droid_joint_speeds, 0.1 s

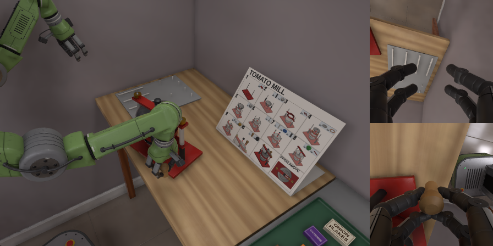R joints 21 -20 72 45 147 123 -60, 462 -298 91, 1 17 -99, -100 3 -1, 14, tips 19 -14 145, 18 15 146, -18 5 142, -18 -5 142. L joints 10 -17 81 67 122 149 21, 527 258 302, 31 0 -95, 1 100 0, 44, tips 18 30 147, 18 -30 146, -18 -30 146, -18 30 146. Torso joints 837. Base. Camera 92 -759 794, 55 52 -65, 68 -73 0

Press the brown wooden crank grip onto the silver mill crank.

[-0.20, 0.17, 0.42, -0.15, -0.40, 0.62, -0.02, 1.00, 0.000, 0.000, 0.000, 0.000, 0.000, 0.000, 0.000, 0.000, 0.000, 0.000, 0.000, 0.000, 0.00, 0.00, 0.00, 0.00, 0.00, 0.00, 0.00, 0.65, 0.000, 0.000, 0.000, 0.000, 0.000, 0.000, 0.000, 0.000, 0.000, 0.000, 0.000, 0.000, 0.000, 0.000, 0.000, 0.00]
